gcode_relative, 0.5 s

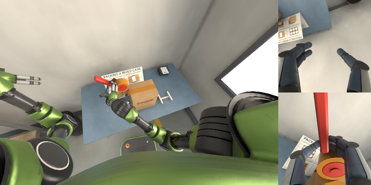R 503 122 442, 99 10 -3, 10 -75 66, 16, tips 0 -17 145, 12 16 146, -12 15 145. L 511 520 560, 53 -6 -84, 22 97 6, 66, tips 0 42 146, 12 -41 147, -12 -41 147. Base. Camera 101 -9 958, 51 -9 -86, -17 -99 0

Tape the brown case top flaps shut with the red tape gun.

T1 G91 G1 X-0.2 Y-1.0 Z0.0 A0.0 B0.0 C0.0 S1.3
T2 G91 G1 X-0.6 Y0.2 Z0.7
